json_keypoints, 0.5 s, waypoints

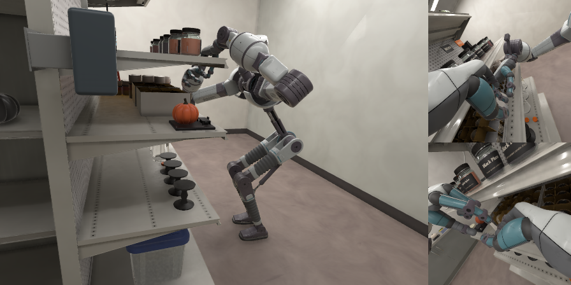R 470 144 1111, -37 80 -46, 91 41 -1, 42, tips 61 38 149, 31 71 152, 6 130 155. L 455 179 1175, 21 -25 -94, -45 84 -32, 43, tips 21 -14 154, 21 -101 155, 8 -54 93. Camera 683 1632 1217, -20 -94 -29, -98 19 7
{"right": {"points": [514.1, 47.7, 1166.9, 441.3, 131.5, 1111.5, 497.9, 157.1, 1110.9], "thumb": [61.3, 38.4, 149.2], "index": [30.5, 71.4, 151.5], "middle": [5.8, 130.3, 154.5]}, "left": {"points": [429.1, 208.5, 1288.3, 440.7, 204.9, 1164.8, 468.8, 152.3, 1185.1], "thumb": [21.2, -14.4, 153.6], "index": [21.4, -101.1, 154.6], "middle": [8.3, -54.4, 92.9]}}

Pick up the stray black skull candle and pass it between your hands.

{"right": {"points": [559.8, 1.1, 1176.0, 534.5, 101.9, 1108.5, 595.4, 105.6, 1119.6], "thumb": [60.8, 37.9, 149.4], "index": [30.8, 71.7, 151.5], "middle": [5.7, 130.2, 154.5]}, "left": {"points": [368.3, 312.0, 1291.8, 412.9, 283.9, 1179.6, 431.4, 236.6, 1216.2], "thumb": [21.1, -14.8, 153.6], "index": [21.1, -101.0, 154.6], "middle": [8.3, -54.4, 93.0]}}
